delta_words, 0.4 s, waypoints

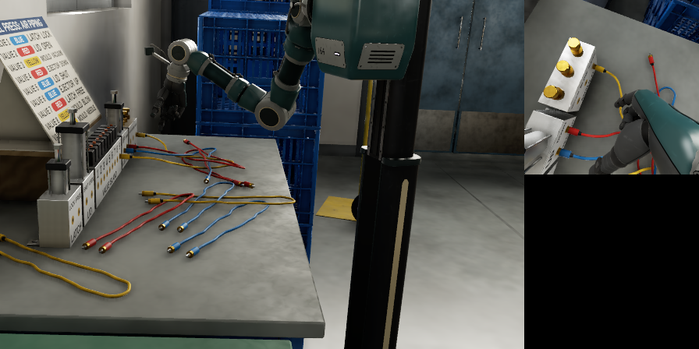R -296 370 1779, -33 81 -49, 4 54 84, 72, tips 15 -12 123, 15 106 123, 6 43 74, -10 40 66, -21 39 59. Base. Camera 492, 1 28 96, 100 -5 0

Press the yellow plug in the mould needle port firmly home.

R left 3 down 1 away 14 tipaway 3 tipleft 2 close 6t500509501i500496501m500500500r500500500l501500500 B500500500
